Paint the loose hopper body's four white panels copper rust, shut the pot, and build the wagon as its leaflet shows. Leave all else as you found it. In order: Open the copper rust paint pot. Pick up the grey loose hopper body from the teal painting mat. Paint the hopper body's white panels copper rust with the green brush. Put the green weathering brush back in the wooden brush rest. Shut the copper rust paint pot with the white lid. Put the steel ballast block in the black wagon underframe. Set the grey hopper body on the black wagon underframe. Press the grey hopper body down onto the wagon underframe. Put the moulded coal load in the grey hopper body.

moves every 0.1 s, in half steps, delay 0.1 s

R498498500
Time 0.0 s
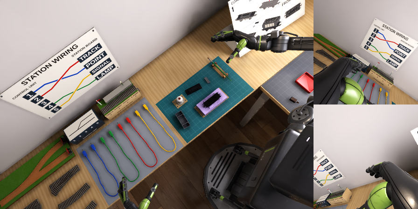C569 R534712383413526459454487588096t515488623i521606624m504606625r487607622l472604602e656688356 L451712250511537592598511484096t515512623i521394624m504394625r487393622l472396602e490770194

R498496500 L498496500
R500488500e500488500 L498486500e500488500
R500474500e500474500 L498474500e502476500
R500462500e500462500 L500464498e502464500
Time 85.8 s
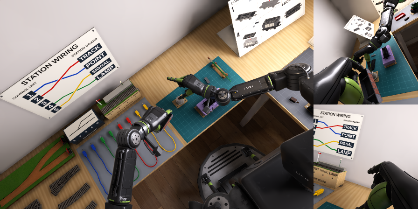C569 R483744357423562512455433559069t517491624i515606624m506543574r490541566l478539559e605718350 L472722311513598515441520422058t515504624i515407627m507455563r490457556l478458551e442685213

R512482501502500502500t497494498
R522474500e519488510
R520480500t500500501e513488509
hold
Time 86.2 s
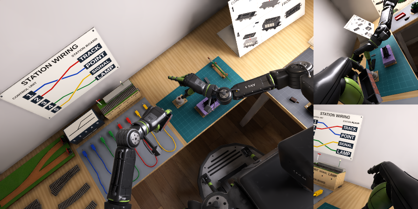C569 R485742357423562512455433558074t514486622i515606624m506543574r490541566l478539559e608717352 L471723312513598515441520422058t515504624i515407627m507455563r490457556l478458551e442685213

Rt501502501
hold
hold
hold
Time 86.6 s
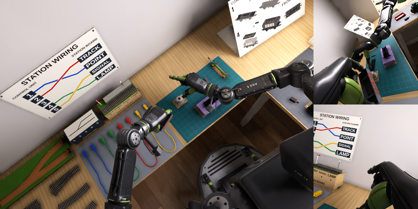C569 R486741357423562512455432558072t515488623i515606624m506543574r490541566l478539559e608716352 L472723312513598515441520422058t515504624i515407627m507455563r490457556l478458551e442685213

hold
R504496500
hold
hold
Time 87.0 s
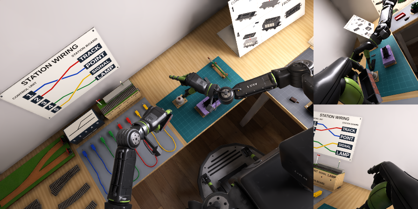C569 R486741357423562512455432558072t515488623i515606624m506543574r490541566l478539559e608716352 L472723312513598515441520422058t515504624i515407627m507455563r490457556l478458551e442685213

hold
R510500503505492494500t500503501i500497501
R515504507507482489500t500508502i500493502m500500498r500500498l501500499
R519506510507478485500t500505501i500496501m500500499r500499500l501500500
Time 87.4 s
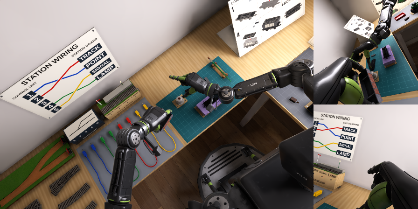C569 R487741357423563512453432556071t515488623i515605624m506543574r490541566l478539559e609715353 L472723312513598515441520422058t515504624i515407627m507455563r490457556l478458551e442685213

R521506512507478485500t500505501i500496501
R521506512507480485500t500508501i500492502m500500499r500500499l500500499
R523508510507480485500t500501500i500497501m500500501r500500501l500500501
R525508512507478485500t500504501i500494501m500500499r500500499l500500499
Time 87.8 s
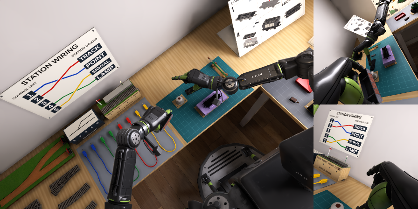C569 R491743359430571504437436544059t515497625i515598626m506543573r490540565l479539559e613707358 L472723312513598515441520422058t515504624i515407627m507455563r490457556l478458551e442685213

R525508512507478485500t500501499i500500499m500500501r500500501l500500501
R527508515507478485500i500500499m500500501
R527510513507480485500i500500499
R527510515507480485500t500503499i500497499
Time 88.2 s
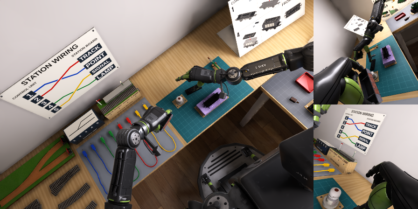C569 R496746362438579497424441529054t515500625i515594626m506543574r490540566l479539559e616699362 L472723312513598515441520422058t515504624i515407627m507455563r490457556l478458551e442685213

R527510515507478485500t500505498
R529510515507478485500t500506496i500496497
R529512513507480485500t500504499i500496500
R527512513507480485500t500506501i500493501m500500498r500500499l500500499
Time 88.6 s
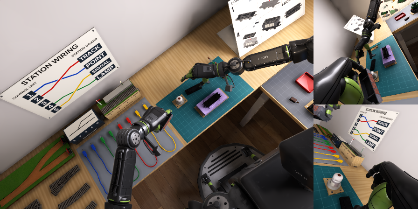C569 R502749365448585493415449513047t515505622i515590624m506543574r490540566l479539560e617691364 L472723312513598515441520422058t515504624i515407627m507455563r490457556l478458551e442685213

R527512513507478485500t500501497i500496492m500500501r499500500l500499500
R527510513508478483500t500502493i500498492m500500501r500500501
R527510513508480483500t500503490i501496486m500500501r500500501
R525510512507480485500t499504491i500497492
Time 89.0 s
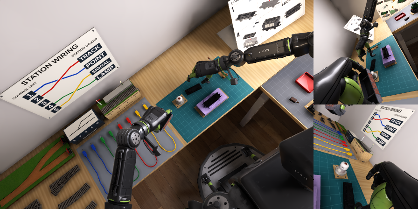C569 R508752368460591491409460496039t516509619i515583618m506543574r490540566l478539560e616685366 L472723312513598515441520422058t515504624i515407627m507455563r490457556l478458551e442685213

R525510512507480485500t500504492i500496493
R525510510507478485500t501505494i501496497e490494501
R523510510507478485500i501495498e486496501
R523512510507480485500t501505498
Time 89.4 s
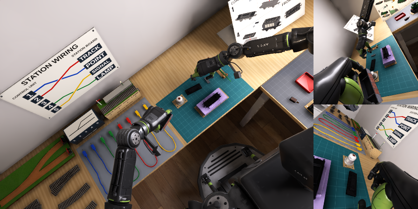C569 R514755371472596491407471479031t516515608i516578609m506543575r490540566l478539560e614682367 L472723312513598515441520422058t515504624i515407627m507455563r490457556l478458551e442685213

R521508510507480485500t500505499i500495500
R521508508507480485500t500505500i500495500
R519506508507478485500i500495500
R517506508507478485500i501496500
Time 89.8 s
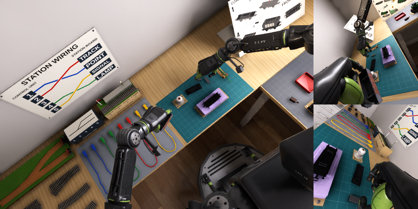C569 R519758373485599493408483464022t516521607i517572608m506543574r490540566l478539560e610680367 L472723312513598515441519422058t515504624i515407627m507455563r490457556l478458551e442685213

R516506505507480485500t501502500
R510504503t501503500
Rt500500499
R502498498500500500500t500502499i500496499m500500499r500500499l501501499
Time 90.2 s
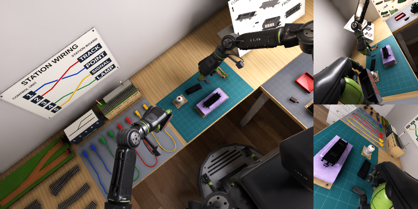C569 R522759375495600497413494451017t517524607i518568608m506543574r490540566l478539560e605678367 L472723312513598515441520422058t515504624i515407627m507455563r490457556l478458551e442685213

Rt500502500i499500500m500500499l500501500
Rt500502499i500498499
Rt500501500i500501500m500500501
Ri500501500
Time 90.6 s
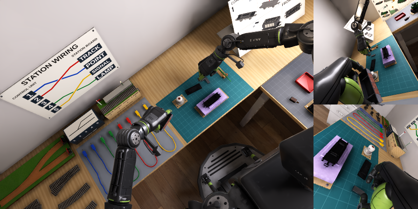C569 R522759375495600497413494451014t517526606i517567608m506543574r490540566l478539559e605678367 L472723312513598515441520422058t515504624i515407627m507455563r490457556l478458551e442685213

R502500498
hold
hold
hold
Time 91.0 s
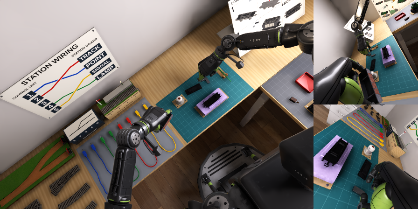C569 R522760375495600497413494451014t517526606i517567607m506543575r490540566l478539560e605678367 L472723312513598515441520422058t515504624i515407627m507455563r490457556l478458551e442685213

R500516500
R500534500
R502534500r500500501
R502524500502500500500
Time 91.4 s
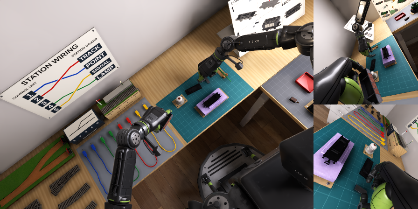C569 R522764375495600497413494451014t517526606i517568608m506543575r490540566l478539560e604681366 L472723312513598515441520422058t515504624i515407627m507455563r490457556l478458551e442685213

hold
R502502498
hold
hold
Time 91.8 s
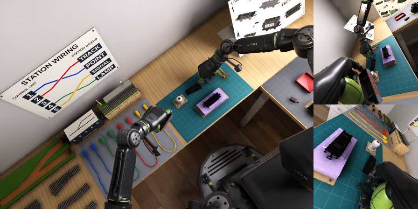C569 R522767375495600498413495451014t517526606i517568608m506543575r490540566l478539560e603683366 L472723312513598515441520422058t515504624i515407627m507455563r490457556l478458551e442685213

Rt501505500i501495500
hold
Ri500495500
Rt500502500i500495500
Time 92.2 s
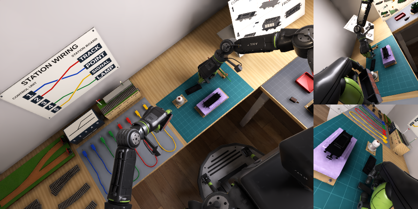C569 R522767375495600498413495451009t517530606i518564608m506543575r490540566l478539560e603683366 L472723312513598515441520422058t515504624i515407627m507455563r490457556l478458551e442685213

Ri500495500
Rt500502500i501495500
Rt500503500i501495500
Rt500503500i501495500
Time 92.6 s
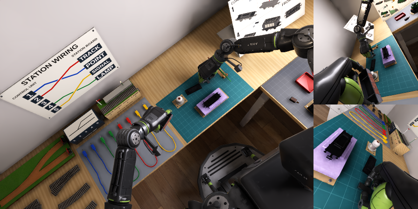C569 R522767375495600498413495451004t518532606i518559608m506543574r490540566l478539560e603683366 L472723312513598515441520422058t515504624i515407627m507455563r490457556l478458551e442685213

Rt500500499i500499499r500500499
Rt500503498i500497497m500500498r500501498l501500498
Rt500504497i500496496m500500497r500500497
Ri501496498m500500497r500500497l501500497
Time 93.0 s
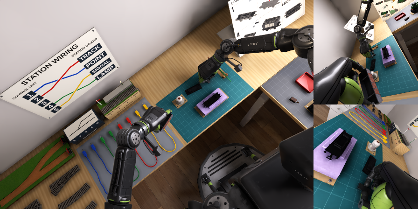C569 R522767375495600498413495451003t517532606i519557608m506543574r490540566l478539559e603683366 L472723312513598515441520422058t515504624i515407627m507455563r490457556l478458551e442685213

R502492498t501505498i501494498m500500497r500500497
R502482498m500500497r500500497l501500498
R502474496500494500500i501494497m500500497r500500497l500500498
R503476492500482500500
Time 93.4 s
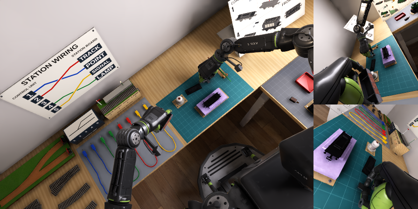C569 R522765375495600498413495451003t518533607i518558609m506543570r490540562l479540556e604682366 L472723312513598515441520422058t515504624i515407627m507455563r490457556l478458551e442685213

R501478488500472500500t500505497m500500497r500500497l500500498
R502478484498468500500
R504480480498466500500m500500497r500501498l500501498
R504480478500464500500
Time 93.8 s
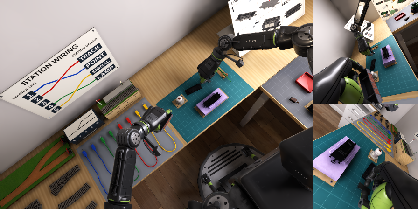C569 R522761373496600496423495436003t518533607i519557608m506544567r490540559l479540554e602681366 L472723312513598515441520422058t515504624i515407627m507455563r490457556l478458551e442685213

R504482478500462500500m500501497r500501498l500501498
R504482478500464500500
R504484476500464500500
R504484474500464500500m500501499r499502499l500501499
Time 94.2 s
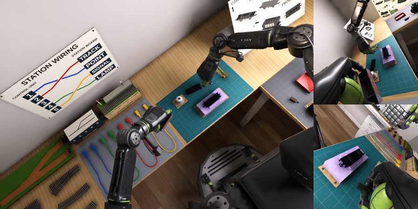C569 R522757368497600495443494418003t518533607i519557608m506544563r491541557l478541552e597680365 L472723312513598515441520422058t515504624i515407627m507455563r490457556l478458551e442685213

R505484472500464498500
R504486474500466498500
R504486474500464500500
R504488474498464500500
